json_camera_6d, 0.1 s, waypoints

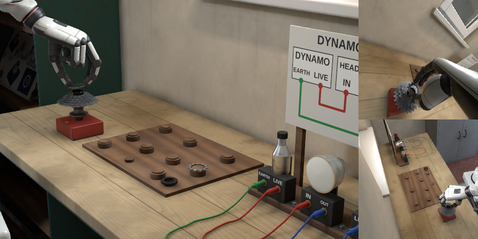R -291 -114 1695, 12 94 31, 99 -12 -1, 33, tips 22 41 176, 34 94 178, 9 97 178, -15 61 79, -31 60 72. Camera 581, -1 -95 -31
{"arm": {"position": [-0.291, -0.114, 1.695], "rotation": [-0.032, -0.307, 0.951, 0.993, -0.122, -0.006], "gripper": 0.033, "thumb": [0.022, 0.041, 0.176], "index": [0.034, 0.094, 0.178], "middle": [0.009, 0.097, 0.178], "ring": [-0.015, 0.061, 0.079], "little": [-0.031, 0.060, 0.072]}}

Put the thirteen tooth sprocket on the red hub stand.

{"arm": {"position": [-0.292, -0.101, 1.695], "rotation": [-0.097, -0.311, 0.946, 0.988, -0.145, 0.054], "gripper": 0.018, "thumb": [0.023, 0.055, 0.172], "index": [0.033, 0.089, 0.176], "middle": [0.009, 0.088, 0.175], "ring": [-0.015, 0.061, 0.079], "little": [-0.030, 0.060, 0.073]}}
